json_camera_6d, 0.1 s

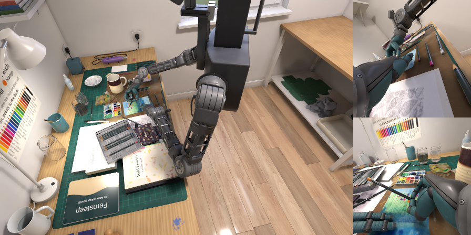R -305 -101 1332, 15 99 6, -99 16 -7, 0, tips 18 36 106, 19 53 107, 6 45 62, -10 44 56. L -174 -12 1300, -10 49 87, 56 75 -36, 21, tips 55 -104 75, 24 -134 107, 4 -146 109, -15 -135 107. Base. Camera 1678, -5 -67 -75
{"right": {"position": [-0.305, -0.101, 1.332], "rotation": [0.079, 0.045, -0.996, -0.985, 0.156, -0.071], "gripper": 0.000, "thumb": [0.018, 0.036, 0.106], "index": [0.019, 0.053, 0.107], "middle": [0.006, 0.045, 0.062], "ring": [-0.010, 0.044, 0.056]}, "left": {"position": [-0.174, -0.012, 1.300], "rotation": [0.824, -0.448, 0.347, 0.557, 0.750, -0.357], "gripper": 0.021, "thumb": [0.055, -0.104, 0.075], "index": [0.024, -0.134, 0.107], "middle": [0.004, -0.146, 0.109], "ring": [-0.015, -0.135, 0.107]}, "base": [0.000, 0.000, 0.000]}

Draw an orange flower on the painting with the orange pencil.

{"right": {"position": [-0.303, -0.099, 1.333], "rotation": [0.078, 0.044, -0.996, -0.985, 0.157, -0.070], "gripper": 0.000, "thumb": [0.019, 0.050, 0.099], "index": [0.023, 0.037, 0.092], "middle": [0.006, 0.045, 0.063], "ring": [-0.010, 0.044, 0.056]}, "left": {"position": [-0.169, 0.000, 1.305], "rotation": [0.823, -0.451, 0.347, 0.565, 0.718, -0.406], "gripper": 0.006, "thumb": [0.055, -0.104, 0.075], "index": [0.023, -0.123, 0.116], "middle": [0.004, -0.144, 0.111], "ring": [-0.015, -0.132, 0.110]}, "base": [0.000, 0.000, 0.000]}
